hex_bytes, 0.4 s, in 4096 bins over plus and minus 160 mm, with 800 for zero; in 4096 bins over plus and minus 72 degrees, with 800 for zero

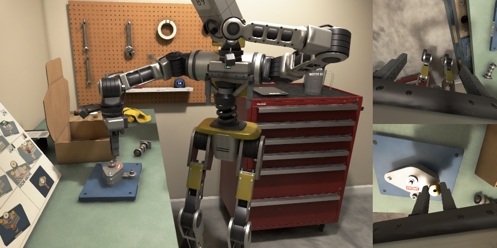R -230 381 883, 0 100 0, -41 0 91, 23. L 126 205 843, 0 100 0, -93 0 38, 110. Base. Camera 472, 0 31 95, 100 -1 0

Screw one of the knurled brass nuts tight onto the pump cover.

7F77FC838800800800D78800800800800800800000800800800
